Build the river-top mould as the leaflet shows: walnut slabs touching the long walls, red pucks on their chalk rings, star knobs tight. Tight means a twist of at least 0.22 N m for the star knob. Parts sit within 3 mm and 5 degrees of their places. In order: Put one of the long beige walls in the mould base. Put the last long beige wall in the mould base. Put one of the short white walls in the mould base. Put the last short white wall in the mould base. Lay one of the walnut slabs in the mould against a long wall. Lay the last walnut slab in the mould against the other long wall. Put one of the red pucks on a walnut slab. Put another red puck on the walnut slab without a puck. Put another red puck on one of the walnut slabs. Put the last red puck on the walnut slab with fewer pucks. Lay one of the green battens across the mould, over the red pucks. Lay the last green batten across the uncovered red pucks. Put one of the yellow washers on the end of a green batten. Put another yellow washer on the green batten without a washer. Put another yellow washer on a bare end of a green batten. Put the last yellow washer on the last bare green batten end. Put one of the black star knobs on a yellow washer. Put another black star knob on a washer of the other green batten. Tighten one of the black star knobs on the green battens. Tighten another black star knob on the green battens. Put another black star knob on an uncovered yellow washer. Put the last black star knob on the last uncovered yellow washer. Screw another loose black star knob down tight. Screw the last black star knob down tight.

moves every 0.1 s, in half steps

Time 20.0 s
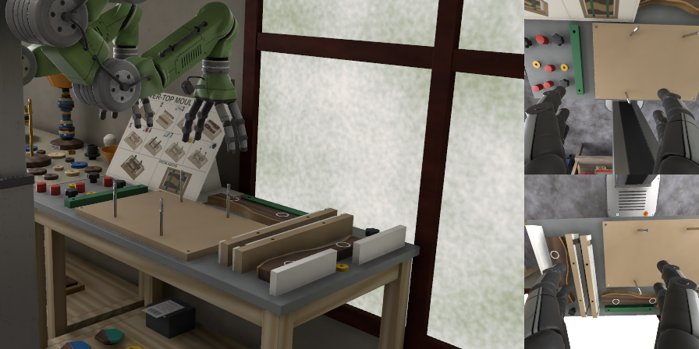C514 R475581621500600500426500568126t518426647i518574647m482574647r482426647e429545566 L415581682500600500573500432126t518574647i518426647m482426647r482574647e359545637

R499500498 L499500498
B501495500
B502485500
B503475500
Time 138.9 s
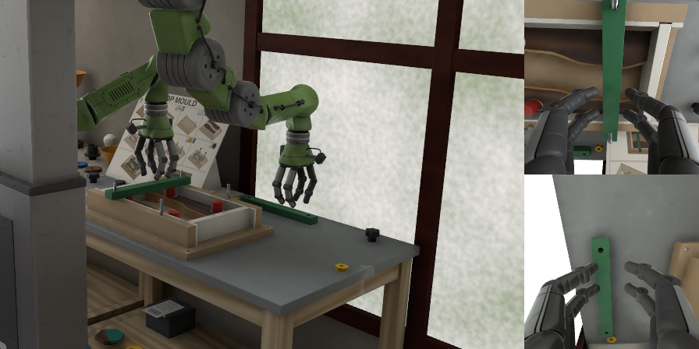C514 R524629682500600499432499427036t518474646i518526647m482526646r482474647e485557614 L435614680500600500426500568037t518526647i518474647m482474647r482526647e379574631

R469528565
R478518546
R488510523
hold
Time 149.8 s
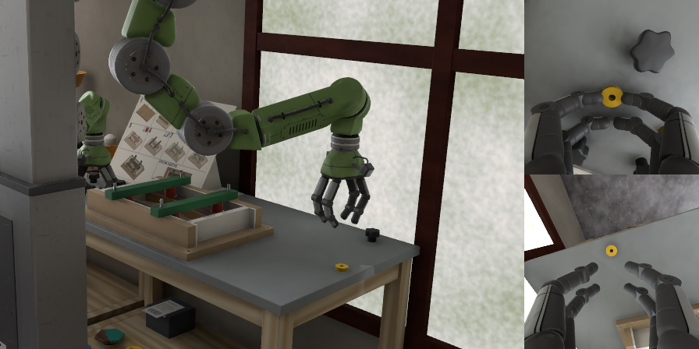C514 R545615600500600500415500447037t518474646i518527647m482526646r482474647e473565575 L384644722500600500402500521021t518518630i518482630m482490627r482511627e385578645

Rt500493502i500507502m500507502r500493502
Rt500478504i500522504m500522504r500478504
Rt500464502i500537502m500534502r500463502
Rt500462498i500536498m500536499r500462498
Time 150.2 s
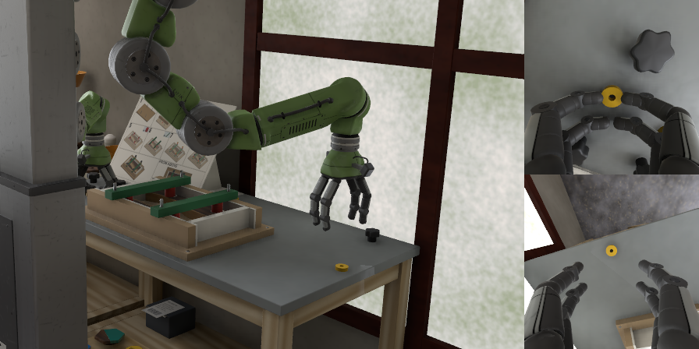C514 R545615601500600500415500447095t518444650i518555651m482553650r482445651e473565575 L384644722500600500402500521021t518518630i518482630m482490627r482511627e385578645

Rt500476497i500526496m500527497r500474496
Rt500488497m500515497
hold
hold
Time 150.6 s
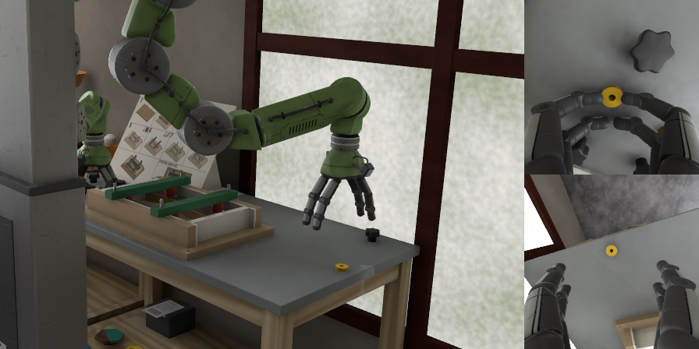C514 R545615601500600500415500447126t518426647i518573647m482573647r482427647e473565575 L384644722500600500402500521021t518518630i518482630m482490627r482511627e385578645

R499504498500504500500t500505500i500498500m500498500r500502500 L499494498
R500510500500508500500t500513500i500492500m500492500r500508500 L501484497
R502514499500514500500i500489500m500489500r500511500 L501470497
R502516499500516500500t500509499i500490499m500490499r500510499 L505460496500502500500
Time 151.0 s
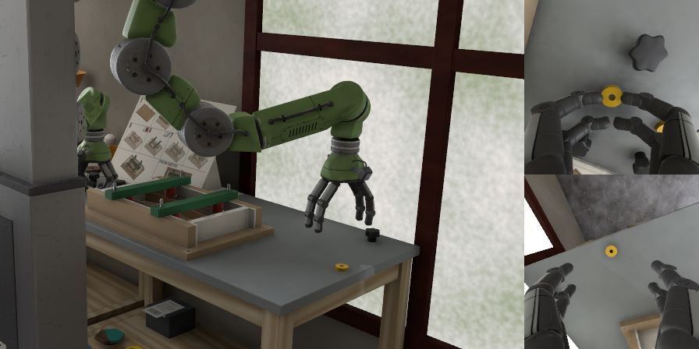C514 R545617601500600500412500453109t518438647i518564647m482563647r482437647e473565575 L385640721500600500402500521021t518518630i518481630m482490627r482511627e385577644

R504520498500520500500t500506499i500490499m500490499r500510499 L518448492500508500500
R502524499500522500500t500505500i500489500m500490500r500510500 L538442486500514500500
R504528498502526499500t500505500i500488500m500489500r500512500 L566446477500522500500
R504530498501528497500t500506500i500488500m500488500r500512500 L589454469500530500500
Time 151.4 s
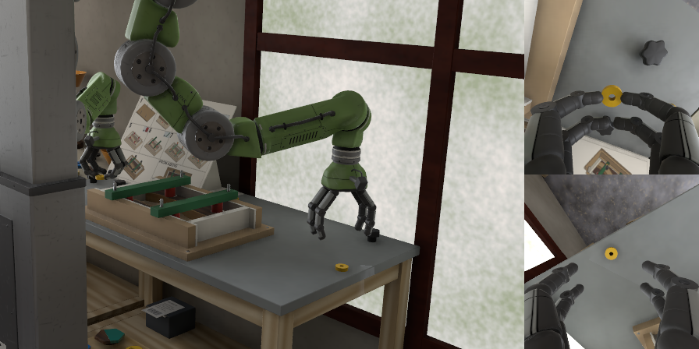C514 R546623601500600501405500468089t518445647i518550647m482551647r482450647e474567575 L395629718500600501405499532021t518518630i518481630m482490627r482511627e385576642

R504534498500532500500t500507500i500489495m500489496r500511496 L608462463499536498500t500495498i500509497m500499501
R506536498500534500500t500508500i500488490m500488491r500512490 L617464459499538498500
R506538500500534500500t500508499i500487485m500487485r500513485 L623464457499540498500m500499500r500500501
R504536500499534498500t500508495i500489489m500489488r500511488 L623464457499542498500
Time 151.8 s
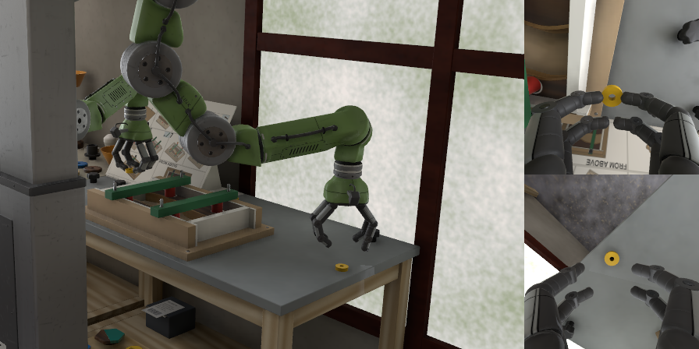C514 R548630601499600500400499491061t518456646i518533634m482533635r482467634e475570576 L419622710499600501417499556021t518519630i518482630m482490628r482511627e387575641

R503532501501530497500t500509492i500491494m500491493r500509494 L624464459497542499500
R502528499502528499500t500510488i500498498m500497498r500503498 L622466460497540499500i500508496r500501500
R502526499500524500500t500511489i500497499m500497499r500503499 L610468462499536498500
R502522499500522500500t500509493 L594472467499532498500t500495498i500508497m500499501
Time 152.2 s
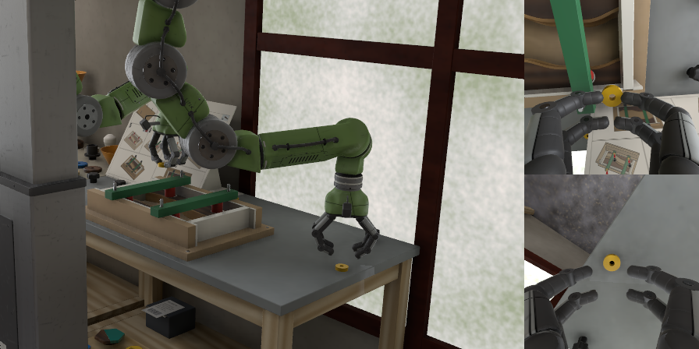C514 R549636601500600500401500511042t518469632i518527631m482527631r482473631e475571576 L442615702499600501436499576021t518519631i518482630m482489627r482511628e392573646

R502518499502518499500t500504500i500497499m500497499r500503499 L575478473499526498500
R499516498502514499500t500498503i500494498m500494498r500506498 L559486480499520498500
R499510498499510498500t500500498i500500501m500499500r500500501 L536500487499514498500t500494497i500508496m500501499r500499500
R498508501500508500500t500503497i500502501m500501501r500498501 L518512492
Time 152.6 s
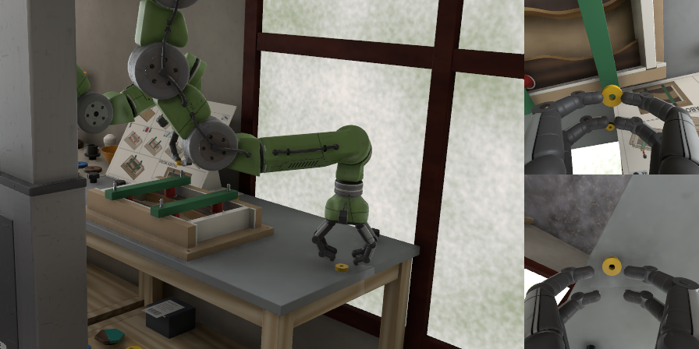C514 R549640601500600500402500520037t518471632i518524630m482524630r482476630e475572576 L453614699499600500446499584021t518519631i518482630m482489628r482511628e398572649

R500502500500506500500 L505512496
Ri500501500r500499500 L500504500499500498500
hold
R497500499
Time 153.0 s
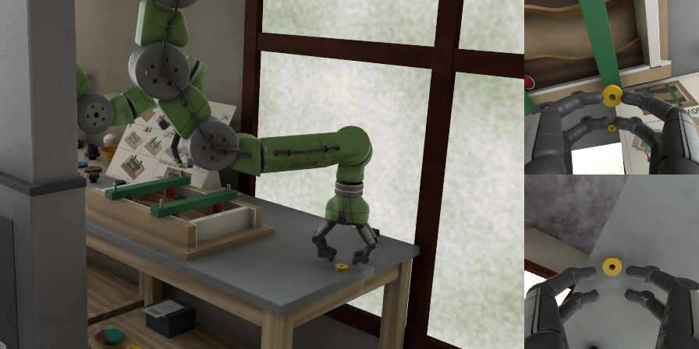C514 R549640601500600500402500522036t518474630i518526631m482525631r482474631e476572576 L454615698500600500446500584021t518519631i518482630m482490627r482511628e398572649

L497500499
R497508499 L497504499
R497518499 L496508500500502500500
R496522500 L496512502
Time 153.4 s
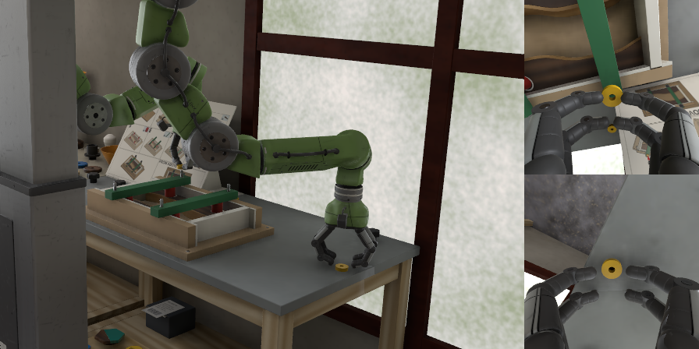C514 R549643601500600500402500522036t518474630i518526631m482525631r482474631e476572576 L454616699500600500447500585021t518519631i518482630m482490627r482511628e398572649

R496518500 L498516501
R498510501 L497518499
R497504499499500498500 L497520499
R497504499 L499518498
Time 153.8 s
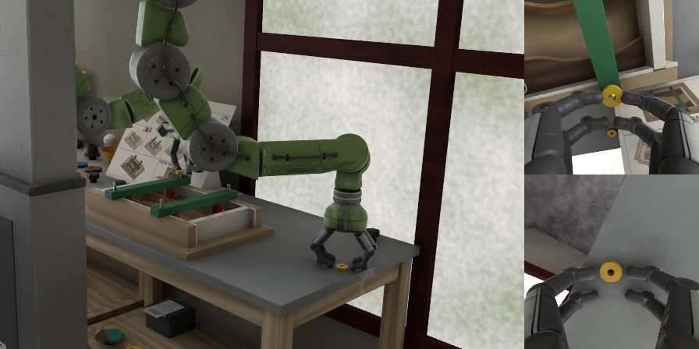C514 R549644601501600500402501522036t518474630i518526630m482525630r482474630e476573576 L453620699500600500447500585021t518519631i518482630m482490627r482511628e398573648

Rm500501501 L500518500t500496498i500506497
Lt500499499i500502499
Ri500501501r500499501 Lt500501500i500499500m500499500r500501500
Rm500502501 Lm500498500r500502500
L497496499t500502500i500499500m500497500r500503500
